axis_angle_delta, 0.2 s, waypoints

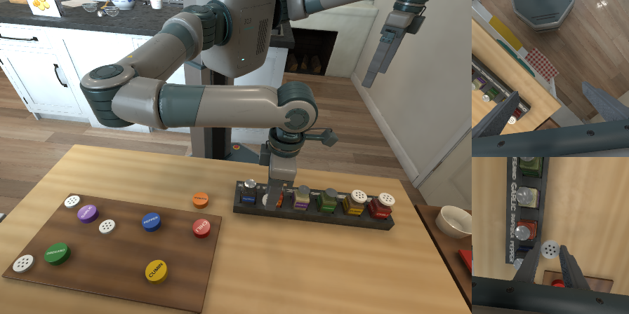R 553 -455 123, 0 0 -100, 55 -83 0, 37. L 586 -17 318, 0 0 -100, 0 100 0, 128. Base. Camera 703 -799 593, -45 58 -68, 75 65 5

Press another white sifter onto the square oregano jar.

right position: 7.5 11.0 1.8; rotation: 0.00 -0.01 1.00 17.8; gripper: 2.7
left position: 0.0 0.0 0.0; rotation: -0.91 -0.40 0.07 0.1
base: 0.0 0.0 0.0
